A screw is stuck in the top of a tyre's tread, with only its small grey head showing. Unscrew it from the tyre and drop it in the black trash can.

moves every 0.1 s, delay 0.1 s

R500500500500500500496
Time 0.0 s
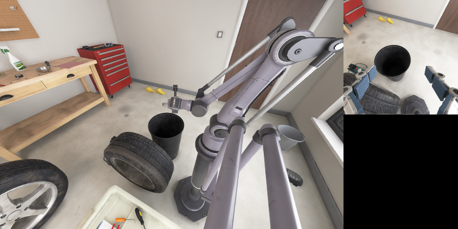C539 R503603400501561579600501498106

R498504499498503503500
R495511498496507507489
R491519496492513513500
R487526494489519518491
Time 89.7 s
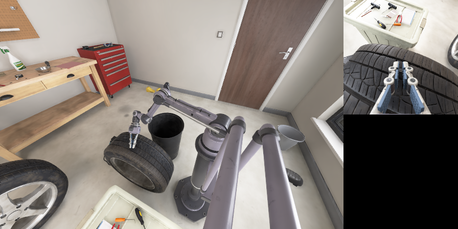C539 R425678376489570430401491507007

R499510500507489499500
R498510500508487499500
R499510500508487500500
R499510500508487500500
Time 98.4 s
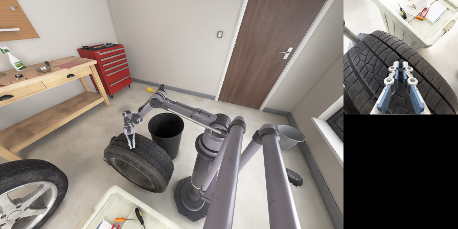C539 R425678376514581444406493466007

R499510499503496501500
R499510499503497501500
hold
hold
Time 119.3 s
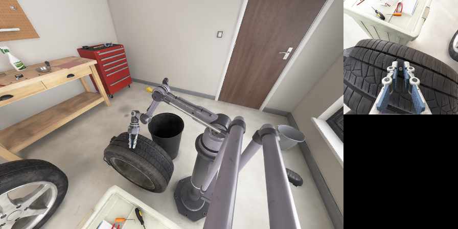C539 R426678376489580441401491506010

R498510497501500500495
R498510497501500500495
hold
hold
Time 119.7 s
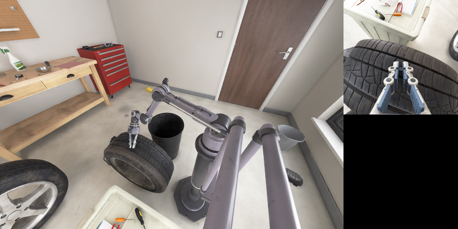C539 R425678376489580441401491507008

hold
R499510497501498500500
R499510497501496500500
R499510497502495500500
R499510497502495500500
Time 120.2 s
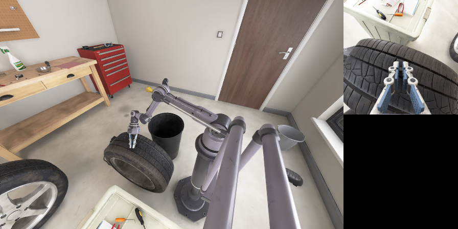C539 R425678376491580441400491503007

hold
R499510497501498500500
hold
hold
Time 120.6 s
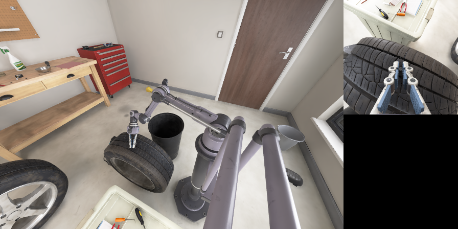C539 R425678376493580441400491500007

R499510497501497500500
R499510497501496500500
R499510497502495500500
R499510497502495500500
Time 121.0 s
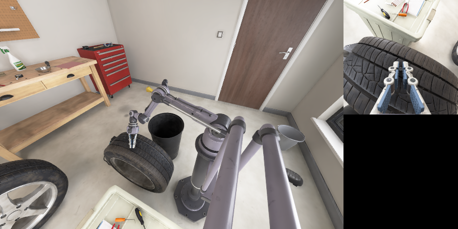C539 R425678376495580441400491496007

hold
hold
R500506498501499500507
R500502498
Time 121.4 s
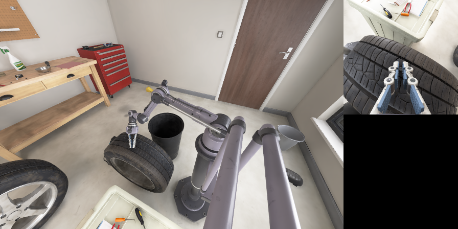C539 R425678376497581441401492493007

R500499499501495500500
R500497499501491500500
R500498499501490500500
R500500499501491500500
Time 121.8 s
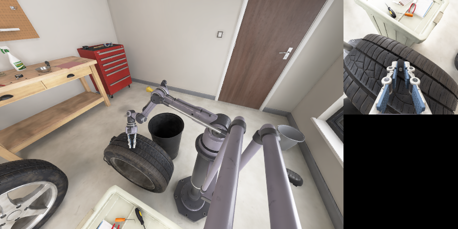C539 R425677376502582442402492484014

R500501499
R500502500500498500500
R500502500
R500503500
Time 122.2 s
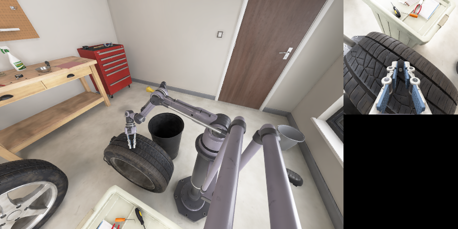C539 R426678376506582443403492478014

R499504500
R499506500
R499507500
R499509500
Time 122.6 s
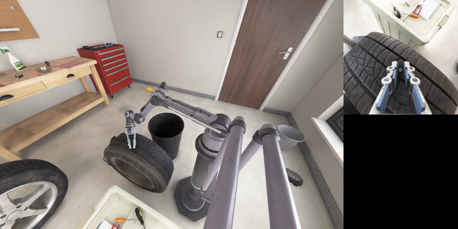C539 R425678376507581442403492477014

hold
R499510499
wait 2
R499510500
R499510501502501500493
R499510501502501500493
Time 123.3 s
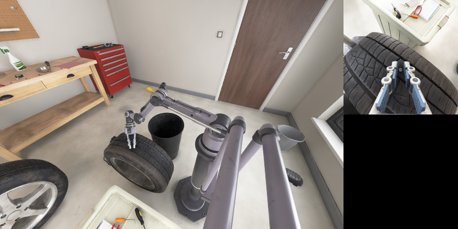C539 R425678376507581442403492477015

R499510501502501501493
R500510501502501501495
R500510501502501500495
R499510501
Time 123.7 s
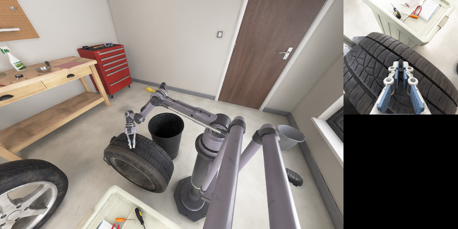C539 R425678376507581442403492477008

hold
hold
R499510502502499501500
R498510503502497501500
R498510503503496500500
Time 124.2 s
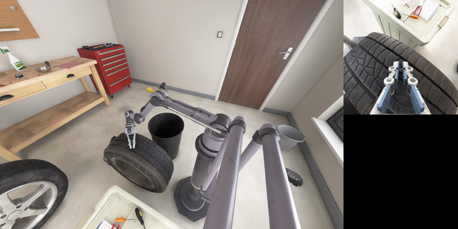C539 R425678376508581442403492476007

R498510503503496500500
R498510503503498501500
hold
hold
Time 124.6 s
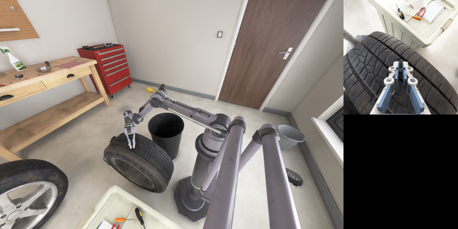C539 R425678376512581442405493471007

R498510503503498501500
R498510503503497501500
R498509503503496501500
R498509503504496501500
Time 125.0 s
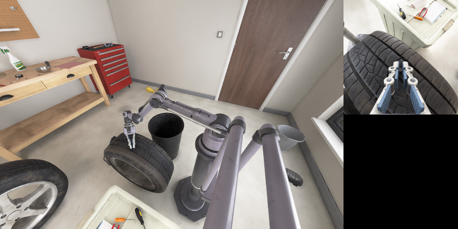C539 R425678376513581443406493468007

hold
hold
R499509503503499502500
R499509503504497502500
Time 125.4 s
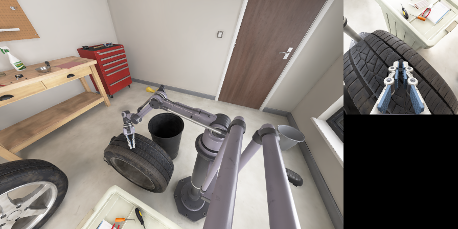C539 R425678376516582444407493464007

R498509503504496502500
R498509503504496501500
hold
hold
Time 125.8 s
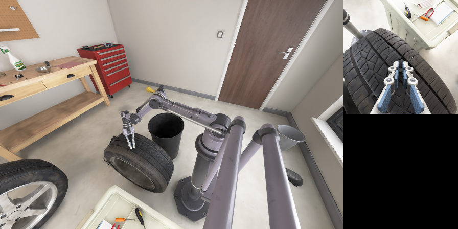C539 R425678376519583447409494458007

R498509505502504502500
R498509506501507502500
R498509506502509502500
R498509505502509501500
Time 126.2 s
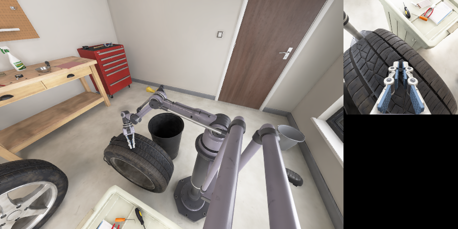C539 R425678376516582445408493462007

R499509505502507501500
hold
hold
R498508506503499501500
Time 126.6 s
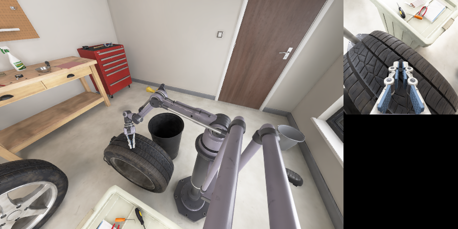C539 R425678376512582444405493469007

R497508507503498501500
R497508507504497502500
R498508506504497502500
R499508506
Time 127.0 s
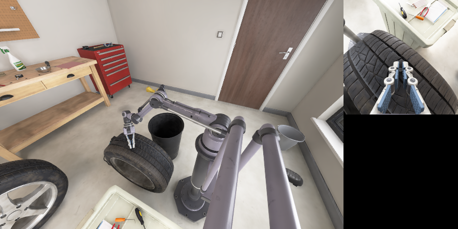C539 R425678376514582444406493466007

hold
hold
R499508506503499501500
R499508506504498501500
R499507506504497501500
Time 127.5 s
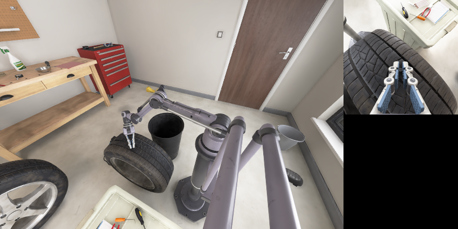C539 R425678376516582445407493463007

R499507505504497501500
hold
hold
R499507504503500501500
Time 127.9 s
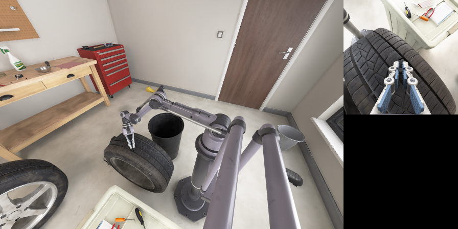C539 R425678376518583447409493459007

R499507502502500501507
R500505501
R500503501502502501500
R500500501502505501500
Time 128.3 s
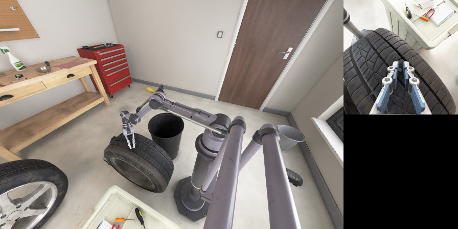C539 R425678376518583447409493458013

R500497501501509501500
R501497501500513501500
R501498501499515501500
R501500500499514501500
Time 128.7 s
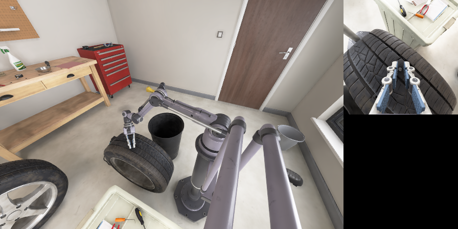C539 R425677376512583446406493467014

R501501500499513500500
R500500499499508500500
R500500500
hold
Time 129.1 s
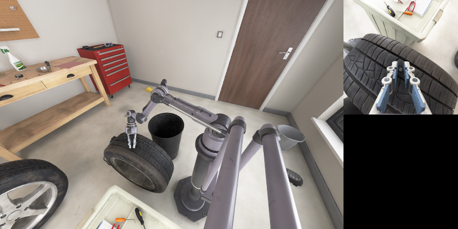C539 R425677376500583444401492488014

hold
R500500500499504497500
R499501499498508495500
R499502499498506497500
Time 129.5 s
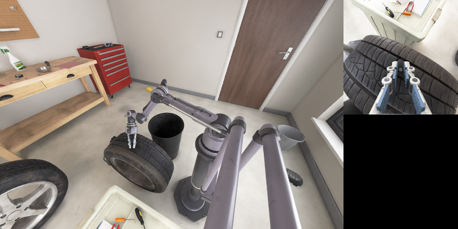C539 R425677376500582443400494492014

R500502500
R500502500
R500502500
R500504500
R500505500
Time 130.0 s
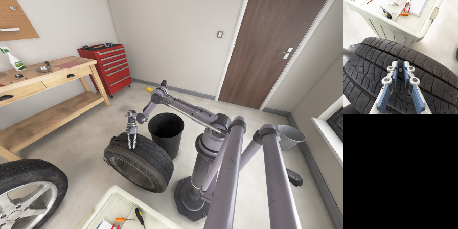C539 R425678376499581442400496496014

R500506500
R500506500501500499500
hold
hold
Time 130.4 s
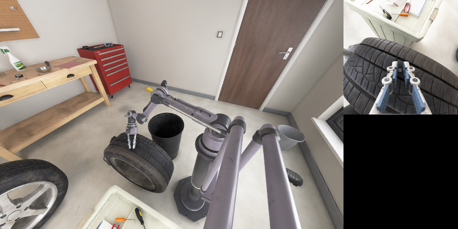C539 R425678376499581441400495496014

R501506500501500502500
R502506500501500505500
hold
hold
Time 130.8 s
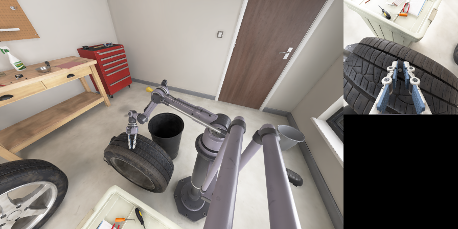C539 R425678376497581441400493496014

hold
R501506500501499503500
R501506500501499505500
R501506500501500504500
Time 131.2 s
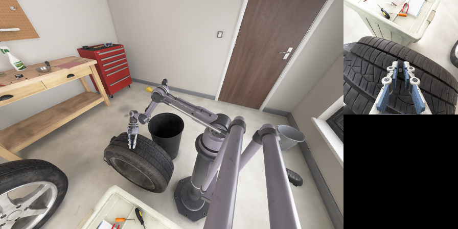C539 R425678376494580441401489496014

hold
hold
hold
R499506500501500503500
R500506500501500505500
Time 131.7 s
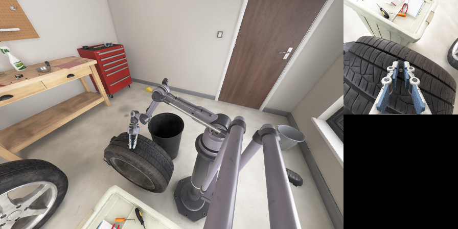C539 R426678376491580441401486496013

R500506500501500504500
hold
hold
R498504500502500499500
